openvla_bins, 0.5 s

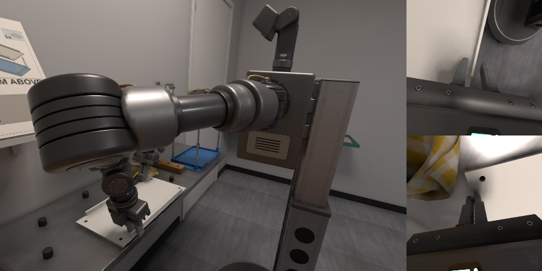R -274 192 902, -17 98 4, 90 18 -39, 5. L -204 284 600, 4 87 49, 90 18 -39, 26. Base. Camera 487, 7 -96 -28

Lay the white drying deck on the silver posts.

128 128 129 128 128 128 0 128 128 128 128 128 128 0 128 128 128
